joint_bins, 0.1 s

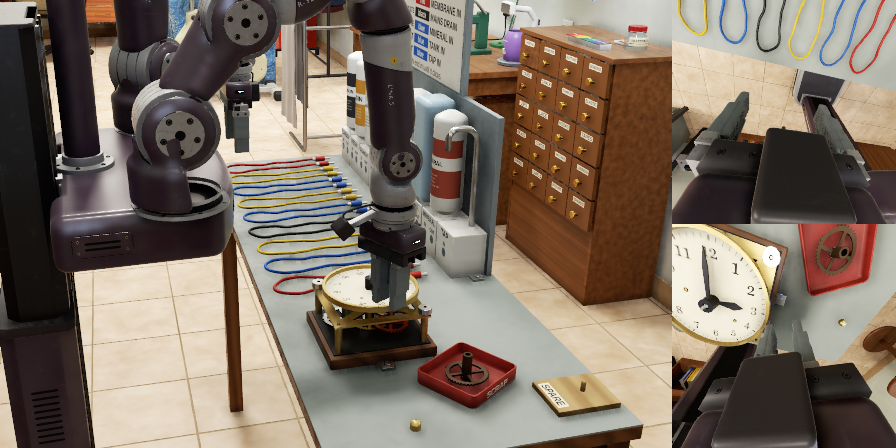R joints 1 33 22 118 4 7 -29, 364 -191 131, -1 1 -100, 42 -91 -1, 25. L joints 43 -2 35 125 0 22 -44, 238 355 235, 0 -1 -100, -1 -100 1, 94. Torso joints 781. Base. Camera -47 -1241 711, 27 88 -38, 96 -29 1

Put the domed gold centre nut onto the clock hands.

142 135 128 125 128 125 89 68 128 128 128 128 128 128 128 255 128 128 128 128
